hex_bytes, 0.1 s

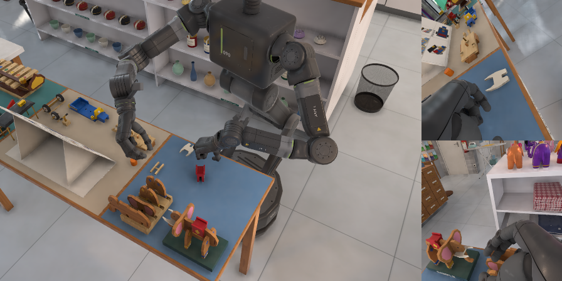R -211 897 761, 62 71 -35, -50 1 -86, 22, tips 15 28 124, 24 65 125, 6 65 125, -10 40 66, -22 39 59. L -18 1117 915, 0 100 0, 92 0 -39, 25, tips 15 -19 113, 16 -75 114, 6 -44 72, -10 -40 64, -21 -39 58. Base. Camera 1149, 0 74 67, 100 0 0

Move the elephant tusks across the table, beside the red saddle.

800800800800800800E178007F280B800800800800800800800800800800800800816770801800800845B4F8008008008037FB7F2800800800800800800800800800800800800
